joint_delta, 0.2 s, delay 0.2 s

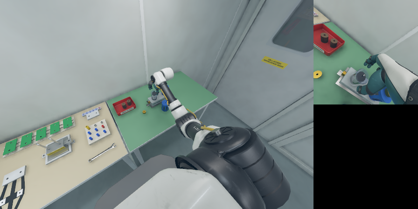R joints 28 23 86 27 -78 -5, 571 -371 139, -1 3 -100, 100 6 0, 67, tips 15 6 125, 24 88 126, 6 88 126, -10 40 66, -21 39 59. Torso joints 453. Base. Head -34 50. Camera 56 -48 701, 53 -36 -77, -56 -83 0

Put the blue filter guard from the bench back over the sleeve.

R459567619552438556502t500499500i500501500m500501500r500500500l500501499 B500500500
